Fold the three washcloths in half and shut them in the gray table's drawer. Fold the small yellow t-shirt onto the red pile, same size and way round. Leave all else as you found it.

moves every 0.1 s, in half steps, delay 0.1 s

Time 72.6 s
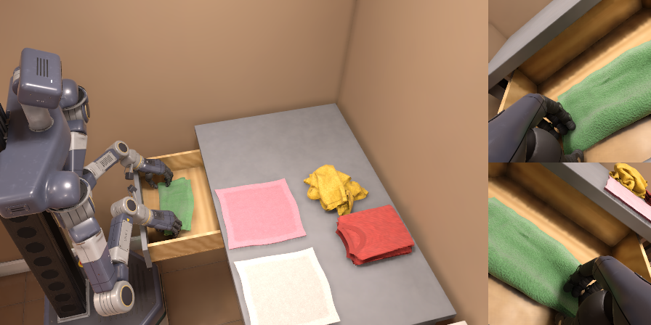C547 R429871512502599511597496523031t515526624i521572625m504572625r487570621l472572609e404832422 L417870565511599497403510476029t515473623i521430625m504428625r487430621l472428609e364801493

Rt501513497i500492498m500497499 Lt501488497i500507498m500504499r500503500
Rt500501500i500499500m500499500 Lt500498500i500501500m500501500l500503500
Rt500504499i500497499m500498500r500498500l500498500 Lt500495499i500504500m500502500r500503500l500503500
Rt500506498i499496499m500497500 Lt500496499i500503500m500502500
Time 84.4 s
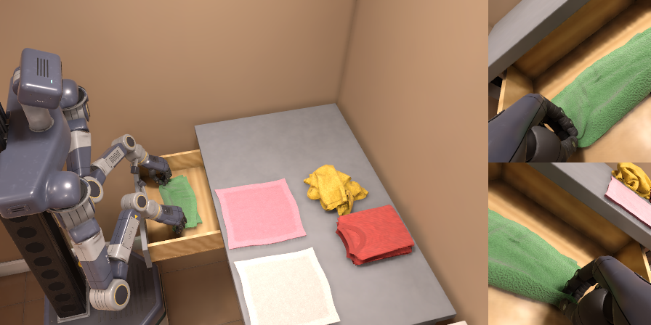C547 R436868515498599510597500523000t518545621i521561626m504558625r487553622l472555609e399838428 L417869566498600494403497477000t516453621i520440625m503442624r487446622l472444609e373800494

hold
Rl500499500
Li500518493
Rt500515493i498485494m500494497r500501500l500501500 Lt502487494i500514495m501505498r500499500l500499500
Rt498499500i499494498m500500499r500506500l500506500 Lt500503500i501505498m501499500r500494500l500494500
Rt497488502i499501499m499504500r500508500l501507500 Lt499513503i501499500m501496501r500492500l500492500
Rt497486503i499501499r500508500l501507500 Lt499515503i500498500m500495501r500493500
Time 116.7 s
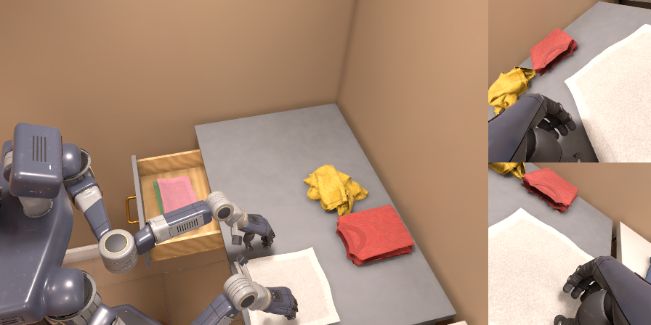C547 R526828412497599510597500524032t515523625i521571626m504570625r487571622l472573609e450818358 L514829463501600495403499477032t515477625i521430625m504430625r487429622l473427609e418776428

R552510479 L553510481e533512528
R545514481 L543514484e530514527
R530516488 L532516487
R515518494 L519518493
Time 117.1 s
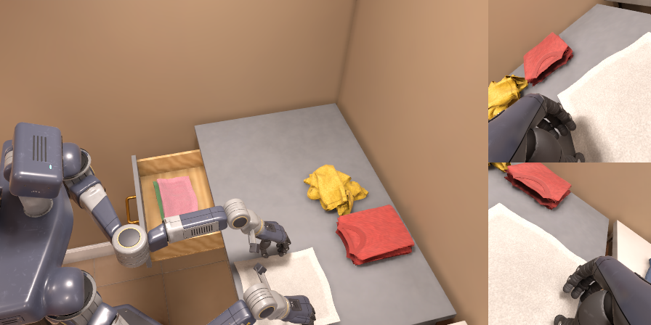C547 R536832408497599510597500524032t515523625i521571626m504570625r487571622l472573609e453816359 L525832459501600495403499477032t515477625i521430625m504430625r487429622l473427609e424779433

R506520498 L506520498
R500522500 L499522502
R497522503 L498522501
R496520501e495504497 L498520501
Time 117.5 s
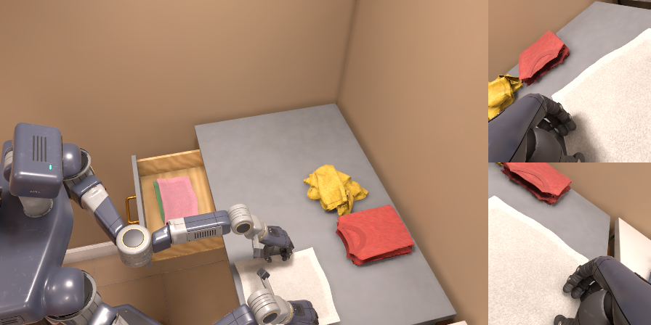C547 R537837407498599510597500524032t515523625i521571626m504570625r487571622l472573609e451818359 L526837459501600495403500477032t515477625i521430625m504430625r487429622l473427609e425782434

R498512501 L496512501
L496504501
Rt499500500
hold
Rt499502500i500499500r500497500l500497500 Lt500498500i500502500m500502500r500502500l500502500
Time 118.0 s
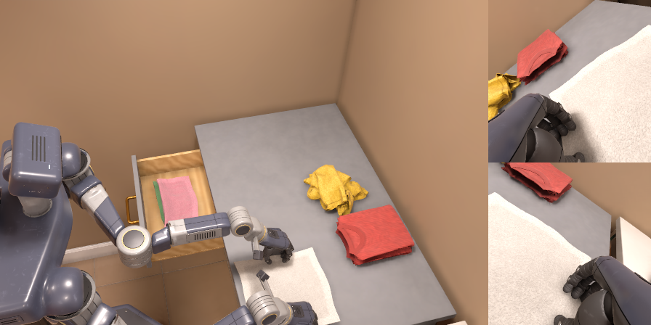C547 R537838407498599510597499524032t515523625i521570626m504570625r487570622l472573609e451818358 L526838459502600495403500476032t515476625i521430625m504430625r487429622l473427609e425782434

Rt500507499i500496499m500499500r500494500l500494500 Lt501493499i500503500m500501500r500506500l500506500
Rt501513497i500493498m500498499 Lt501487497i500505499m500502499
Rt501517496i499492498m500496499l500496500 Lt501484496i500507498m500503499
Rt501515495i499493498 Lt501486496i500507498m500504499r500502500l500502500
Rt502519493i499490498m500494499r500498500l500498500 Lt502483494i500510497m500505499
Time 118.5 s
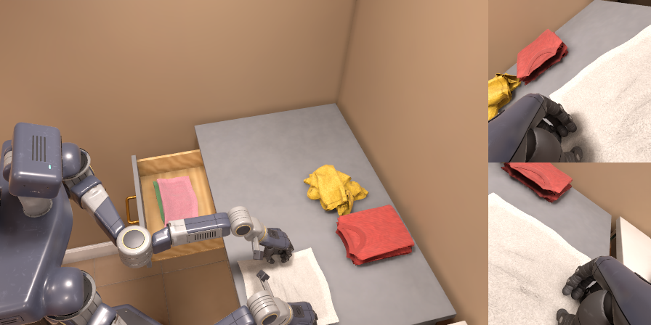C547 R537838407498599510597499524014t516537622i521563624m504567624r487565622l472567609e451818358 L526838459501600495403500477015t516464622i521435624m504432624r487435622l473433609e425782434

Rt502516493i500490497m500494499r500498500 Lt502484493i499510497m500506499r500502500l500502500
Rt501514494i500490497m500494499r500498500l500498500 Lt502485494i499510497m500506499r500502500l500502500
Rt501515494i500489497m500495499r500497500l500497500 Lr500503500l500502500
Rt501515493r500497500 Lt502486494i500511497m500504499l500503500
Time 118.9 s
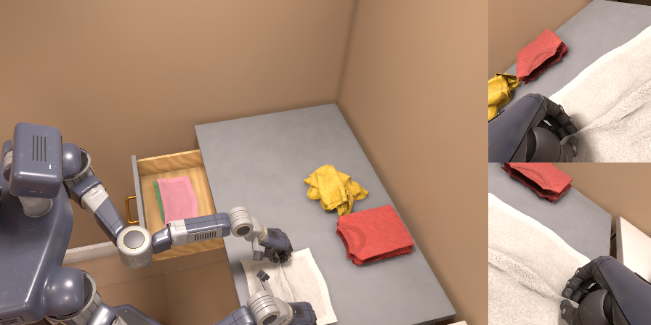C547 R537838407498599510597499524003t517544620i521561624m504562623r487563622l472565609e451818358 L526838459501600495403500477001t516455619i520439623m504438623r487437622l473435609e425783434

Rt501516493i500487496m500496499r500497500l500497500 Lt502485493i500512497m500505499r500503500
Rt501517492i499486495m500495499r500497500l500497500 Li500513496l500503500
Lt502484493m500506499r500503500
Rt501517492 Lt502483492i499513495l500502500
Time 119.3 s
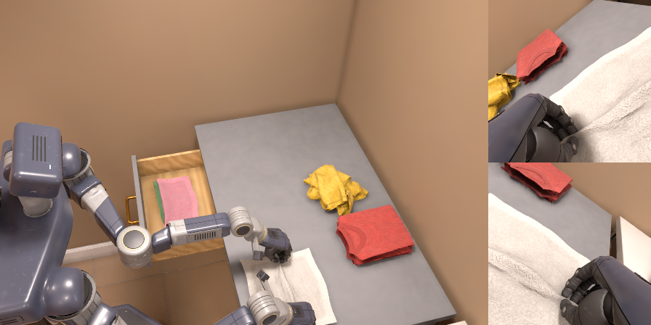C547 R537838407498599510597499524001t517544620i521561624m504560623r487559622l472561609e451818358 L526838459501600495403500477001t516455620i521440624m504439624r487440622l473438609e425782434

Ri500485495m501495499r500499500l500499500
Rr500499500 Lt502483492i499514496m500506498r500502500l500502500
Rt502518491i500484495l500499500
Rm500495498r500499500l500499500 Li500515495
Rt501519491r500499500 Lt502481491i500515495m501507498r500501500l500501500
Ri499484494m500495498r500498500l500499500
Ll500501500
R496500501t502520491l501499500 Lt502480490i499516494m500508497r500501500l500502500
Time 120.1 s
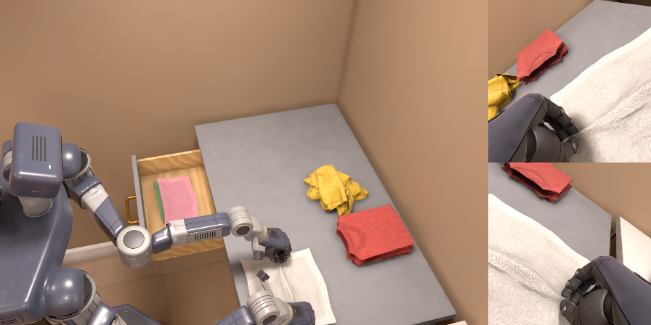C547 R537838407498599510597499524000t517544621i520561625m504559624r487556622l472558609e451818358 L526838459502600495403500477000t517455621i521440625m504440625r487444622l473441609e425782434

R498494501i500483494m500494498 L498494501
R498486501 L498486501
R498480501t502520490r500499500l500499500 L498480501r500501500
R496474501i498482493m500493497l500498500 L496474501
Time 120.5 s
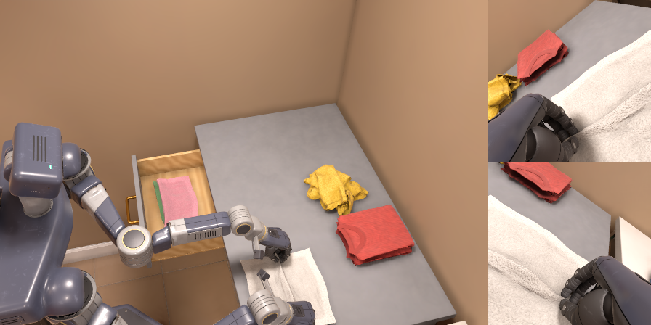C547 R537836407498599510597500524000t518545621i522561625m504558624r487555622l473558609e452817358 L526836459501600495403500477000t516455621i521440625m503440625r487444622l473443609e425781434

R494464502t501521489r500499500 L495464504
R497452503 L495454504m501508497e504470499
R497448503i500481493r500499500 L495448504i499517494
R497448503 L495448504
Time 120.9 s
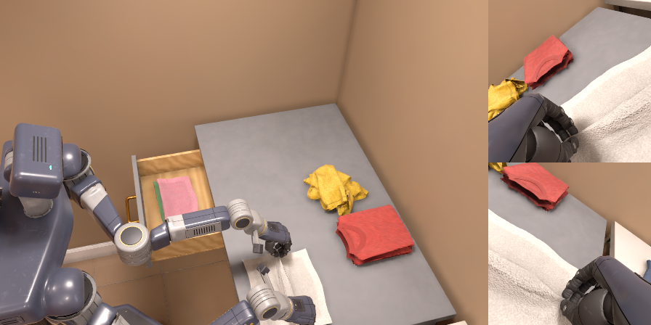C547 R537827407498599510597500524000t516545621i520561625m504558624r487554622l473556609e455813358 L525827459501600495403500477000t516455621i520440625m504440625r487445622l473443609e425776433

R495448504 L495450504t502479490
R495450504 L493450504r500501500l499501500
R497450503e516466498 L492450502
R497450503 L494450502t503478489i500518493m500509496
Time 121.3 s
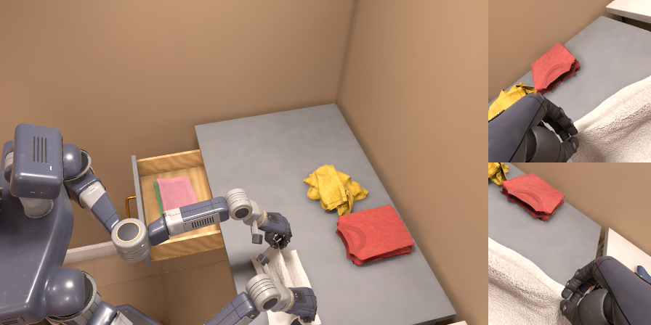C547 R537816408498599510597500524000t517545622i520561626m504558624r487554622l473556609e459807358 L524816459501600495403500477000t516455622i520440625m504440625r487446622l472444609e424771433

R494450502 L495450504
R495450504 L495450504
R497448503 L495448504
R495452504 L495452504r500501500e502474506
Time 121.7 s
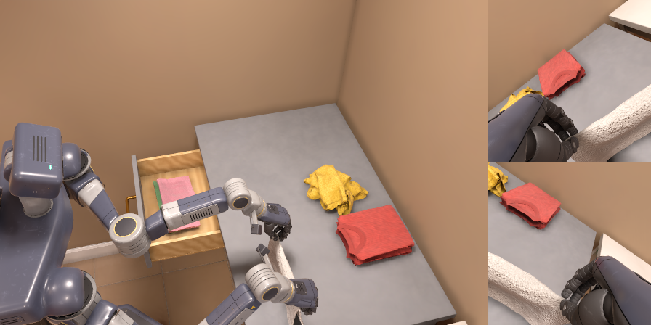C547 R536805408498599510597500524000t517545622i520561626m504558624r487554622l473556609e462801358 L524805460501600495403500476000t516455622i520440626m503441625r487446622l472444609e424766433

R497470503 L494472502
L496490501
R498498501
hold
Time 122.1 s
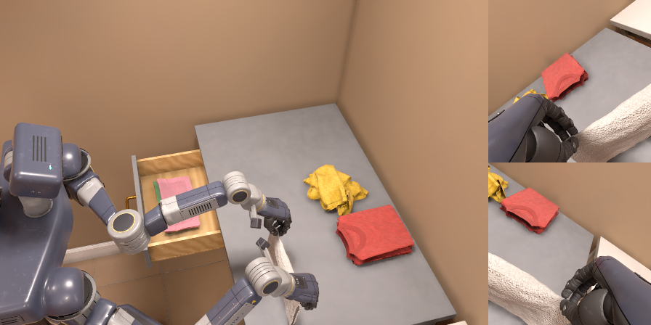C547 R536802408498599510597500524000t517545622i520561626m504558624r487554622l473556609e463798359 L524802460501600495403500477000t516455622i520440625m503441625r487447622l472444609e424764433

hold
R496498501
hold
R496498501 L497498503
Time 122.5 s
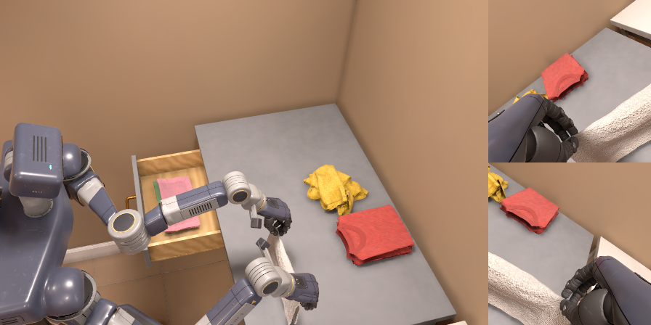C547 R536802408498599510597500524000t517545622i520561626m504558624r487554622l473556609e463798359 L524802460501600495403500477000t516455622i520440626m503441625r487447622l472444609e424764433

hold
R496498501
L496498501
hold
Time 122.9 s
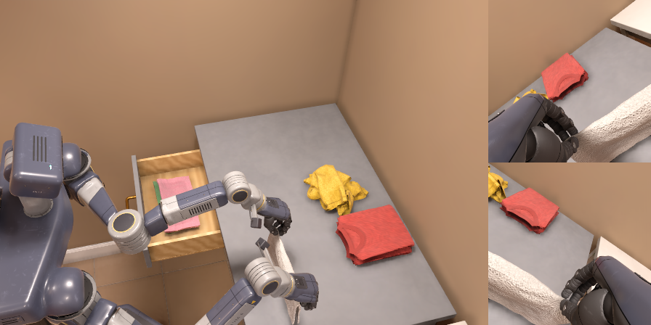C547 R536802408498599510597500524000t517545622i520561626m504558624r487554622l473556609e463798359 L524802460501600495403500477000t516455622i520440626m503441625r487447622l472444609e424763433

hold
hold
hold
hold
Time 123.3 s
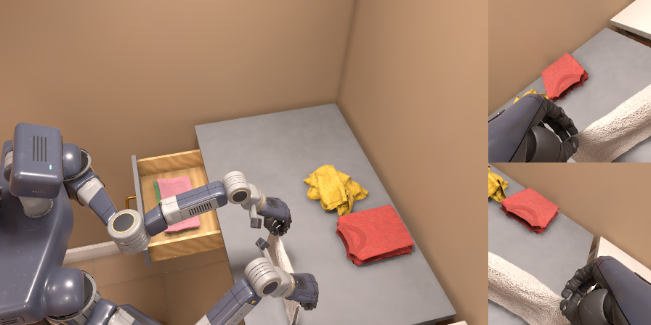C547 R536802408498599510597500524000t517545622i520561626m504558624r487554622l473556609e463798359 L523802460501600495403500477000t516455622i520440626m503441625r487447622l472444609e424763433

hold
hold
hold
hold
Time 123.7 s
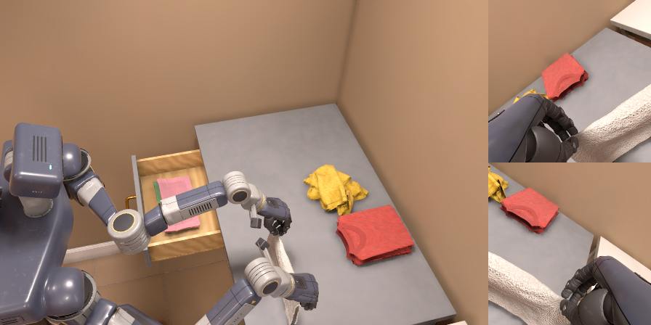C547 R536802408498599510597500524000t517545622i520561626m504558624r487554622l473556609e463798359 L523802460501600495403500477000t516455622i520440626m503441625r487447622l472444609e424763433

hold
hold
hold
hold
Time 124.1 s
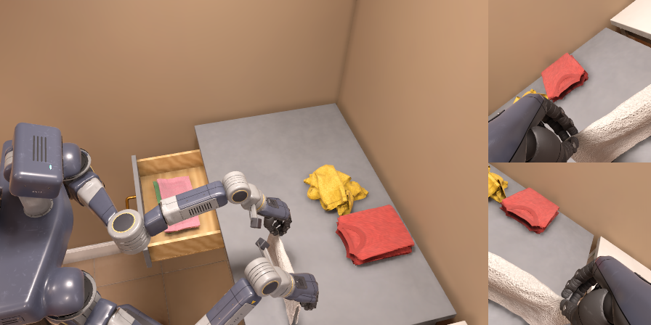C547 R536802408498599510597500524000t517545622i520561626m504558624r487554622l473556609e463798359 L523802460501600495403500477000t516455622i520440626m503441625r487447622l472444609e424763433

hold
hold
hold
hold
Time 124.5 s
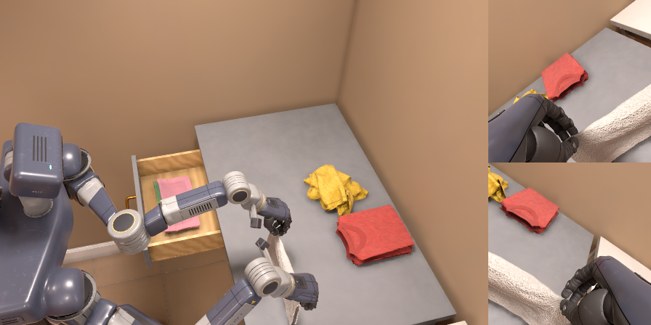C547 R536802408498599510597500524000t517545622i520561626m504558624r487554622l473556609e463798359 L523802460501600495403500477000t516455622i520440626m503441625r487447622l472444609e424763433

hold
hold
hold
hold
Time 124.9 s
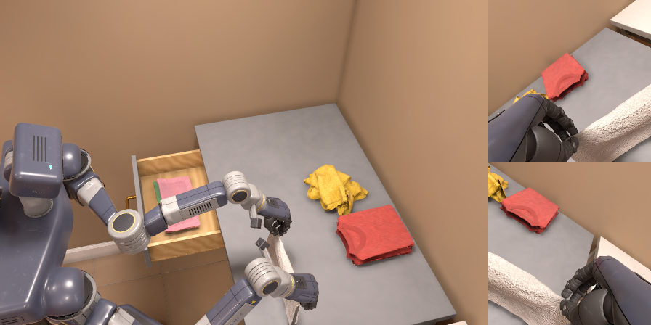C547 R536802408498599510597500524000t517545622i520561626m504558624r487554622l473556609e463798359 L523802460501600495403500477000t516455622i520440626m503441625r487447622l472444609e424763433

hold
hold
Le507516504
L497498503e510528506
Le508530506
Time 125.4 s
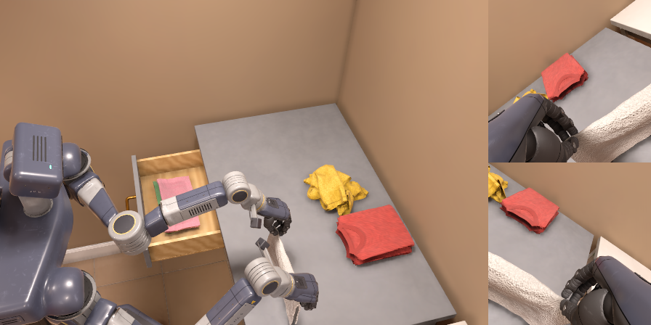C547 R536802408498599510597500524000t517545622i520561626m504558624r487554622l473556609e463798359 L523802460501600495403500477000t516455622i520440626m503441625r487447622l472444609e425766433

hold
hold
hold
hold
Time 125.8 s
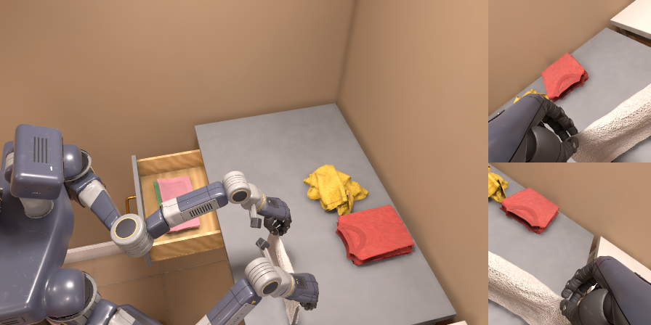C547 R536802408498599510597500524000t517545622i520561626m504558624r487554622l473556609e463799359 L523802460501600495403500477000t516455622i520440626m503441625r487447622l472444609e425768434

hold
B500504500
B500513500
B500526500
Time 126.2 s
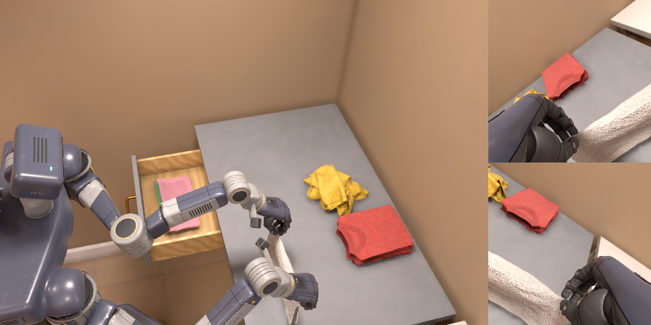C547 R535802409498599511597500524000t517545622i520561626m504558624r487554622l473556609e463799361 L523802461501600495403500477000t516455622i520440626m503441625r487447622l472444609e425768436

B499537501
B499547501
B499555502
B499560501
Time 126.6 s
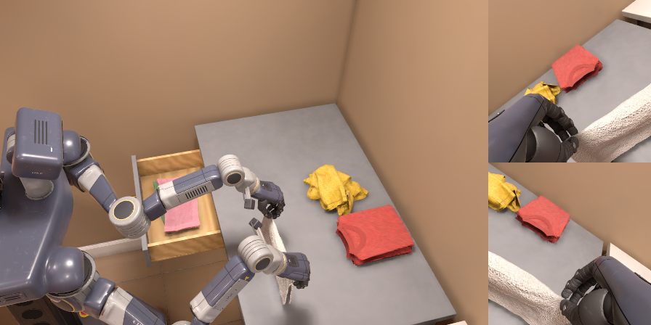C547 R530801430498599510597500524000t517545622i520561626m504558624r487554622l473556609e458799380 L518801482501600495403500476000t516455622i520440626m503441625r487447622l472444609e420768455

B499563501
L498498499 B499564501
B499562502
B499558501
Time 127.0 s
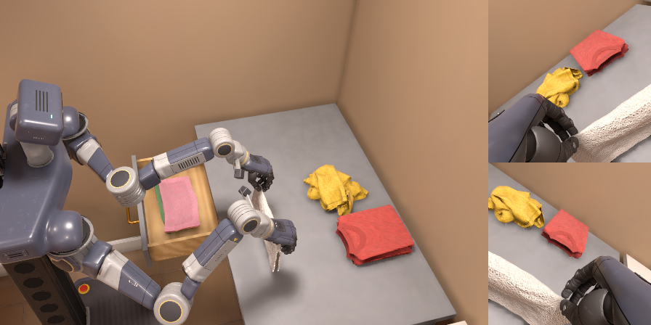C547 R523802458498599510597500524000t517545622i520561626m504558624r487554622l473556609e451799407 L510801509501600495403500476000t516455622i520440626m503441625r487447622l472444609e413768482

B499552501
B500544501
B500534501
B500523500
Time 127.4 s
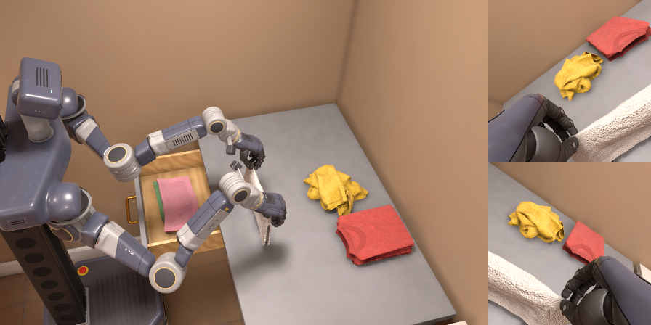C547 R518801478498599510597500525000t517545622i520561626m504558624r487554622l473556609e446799427 L505801530501600495403500476000t516455622i520440626m503441625r487447622l472444609e408768502

B500511500
hold
hold
hold
